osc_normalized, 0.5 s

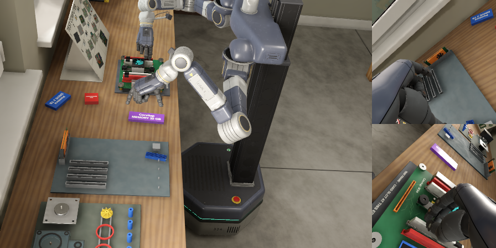R 422 -148 88, 0 0 -100, -1 100 0, 0, tips 15 42 123, 24 51 125, 5 48 123, -10 42 60, -21 40 54. L 431 396 251, 1 1 -100, -100 0 -1, 72, tips 15 13 123, 15 -106 123, 6 -43 74, -10 -40 66, -21 -39 59. Base. Camera 445 1673 1293, -10 -74 -66, -99 4 11

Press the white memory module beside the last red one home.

[0.002, 0.000, -0.012, 0.000, 0.000, 0.000, 1.00, 0.000, -0.006, 0.000, 0.000, 0.000, 0.000, 0.001, 0.009, 0.008, 0.000, 0.000, 0.000, 0.000, 0.000, 0.000, 0.000, -0.002, 0.001, 0.000, 0.000, 0.000, -0.50, 0.000, 0.000, 0.000, 0.000, 0.000, 0.000, 0.000, 0.000, 0.000, 0.000, 0.000, 0.000, 0.000, 0.000, 0.000, 0.000, 0.000, 0.000]
